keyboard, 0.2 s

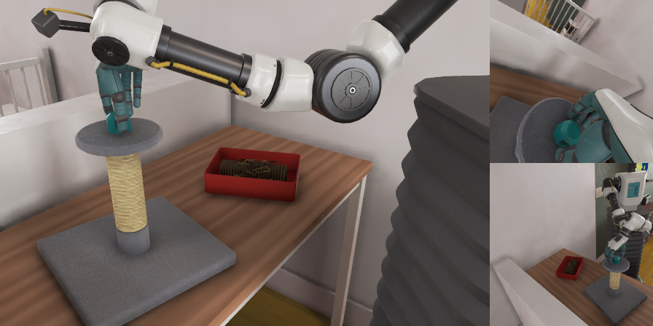R -214 238 656, 0 100 0, -47 0 89, 49, tips 15 15 124, 21 78 126, 3 78 125, -12 77 121, -28 80 109. Base. Camera 536, 1 44 90, 100 -1 0

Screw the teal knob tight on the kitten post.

> f1 q22 x1 index 0 -1 0 ring 0 1 0
